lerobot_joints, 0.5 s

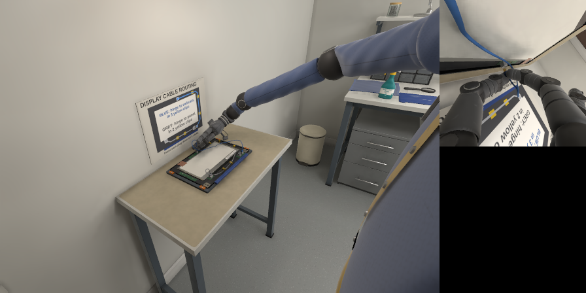R joints 69 43 -100 59 -17 52 -4, 954 -269 875, 18 88 -44, -74 41 53, 54, tips 0 -17 178, 15 -3 167, -15 122 159. Torso joints 829. Base. Camera 164 329 1468, 61 -59 -52, -72 -70 -5
{"j1.pos": 68.9, "j2.pos": 43.1, "j3.pos": -100.2, "j4.pos": 58.8, "j5.pos": -17.3, "j6.pos": 51.5, "j7.pos": -3.6, "grip.pos": 36, "thumb_x.pos": 0.0, "thumb_y.pos": -16.8, "thumb_z.pos": 177.9, "index_x.pos": 15.2, "index_y.pos": -2.8, "index_z.pos": 167.1, "middle_x.pos": -15.2, "middle_y.pos": 122.3, "middle_z.pos": 159.1, "t1.pos": 829.0, "forward.pos": 0.0, "left.pos": 0.0, "turn_left.pos": 0.0}

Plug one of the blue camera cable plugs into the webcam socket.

{"j1.pos": 68.8, "j2.pos": 43.2, "j3.pos": -100.2, "j4.pos": 59.3, "j5.pos": -17.0, "j6.pos": 51.1, "j7.pos": -3.4, "grip.pos": 26, "thumb_x.pos": 0.0, "thumb_y.pos": -7.5, "thumb_z.pos": 174.5, "index_x.pos": 15.2, "index_y.pos": -13.8, "index_z.pos": 160.2, "middle_x.pos": -15.2, "middle_y.pos": 122.4, "middle_z.pos": 159.1, "t1.pos": 829.0, "forward.pos": 0.0, "left.pos": 0.0, "turn_left.pos": 0.0}
